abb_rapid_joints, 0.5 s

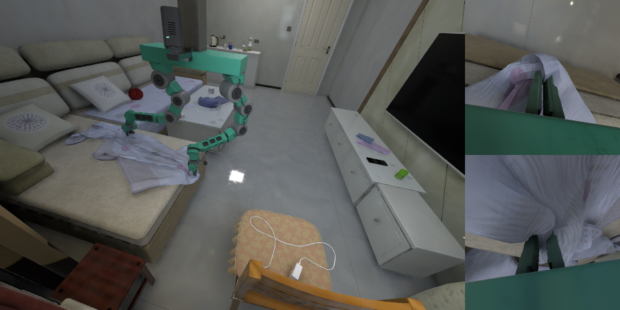R joints 86 -42 58 69 16 -71 45, 22 -685 448, -2 -43 -90, 94 -31 13, 14. L joints -41 -43 34 91 31 -99 -14, 206 57 387, 0 0 -100, 100 9 0, 6. Torso joints 17. Base. Camera 1012 506 1334, -76 -16 -63, -28 96 9
T_ROB_R: MoveAbsJ [85.7,-41.8,58.3,68.9,16.3,-70.9,44.7], vmax, fine, tool0;
T_ROB_R: g_MoveTo 13.9;
T_ROB_L: MoveAbsJ [-40.9,-42.6,33.8,91.5,30.5,-99.2,-13.7], vmax, fine, tool0;
T_ROB_L: g_MoveTo 5.6;
Set_torso [17.0];
Set_base [0.0,0.0,0.0];

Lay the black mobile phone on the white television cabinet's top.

T_ROB_R: MoveAbsJ [85.8,-41.6,58.2,68.7,16.3,-70.7,44.5], vmax, fine, tool0;
T_ROB_R: g_MoveTo 49.9;
T_ROB_L: MoveAbsJ [-40.8,-42.6,33.7,91.4,30.5,-99.1,-13.9], vmax, fine, tool0;
T_ROB_L: g_MoveTo 49.6;
